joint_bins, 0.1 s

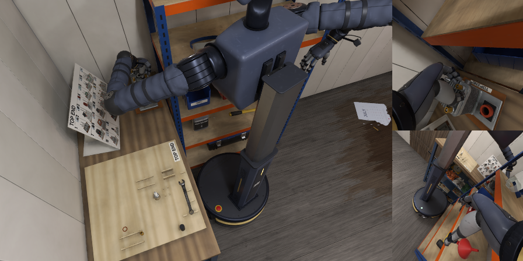R joints 72 143 -118 115 124 -70 -132, 18 -466 242, 0 0 -100, 13 99 0, 96, tips 15 -12 123, 21 106 124, 4 106 125, -13 107 122, -28 104 102. L joints 48 51 -63 88 81 -48 -27, 559 227 186, 0 1 -100, -60 80 1, 29, tips 15 -25 125, 24 -69 126, 6 -69 125, -10 -40 66, -21 -39 60. Torso joints 932. Base. Camera -430 560 1135, 47 -30 -83, -59 -81 -4

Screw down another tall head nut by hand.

128 128 128 128 128 128 128 255 128 128 128 128 128 128 128 128 128 128 128 128 128 128 128 109 122 151 140 85 116 177 78 128 128 128 128 128 128 128 128 128 128 128 128 128 128 128 128 128 128 128
